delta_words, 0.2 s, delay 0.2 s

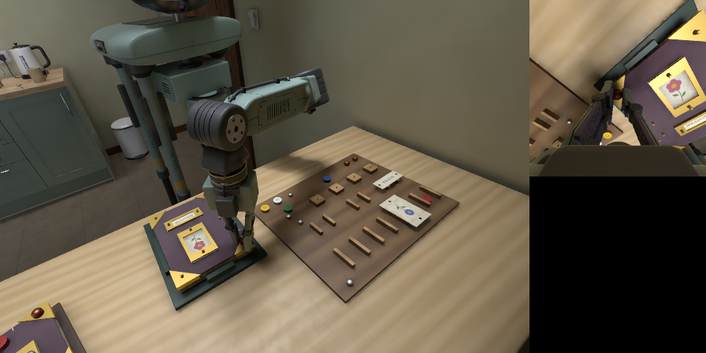R -86 408 367, 0 100 -1, -99 0 14, 14. Base. Camera 1324, -6 58 81, 100 10 0

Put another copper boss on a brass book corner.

R right 0 tipaway 1 open 15 B500500500
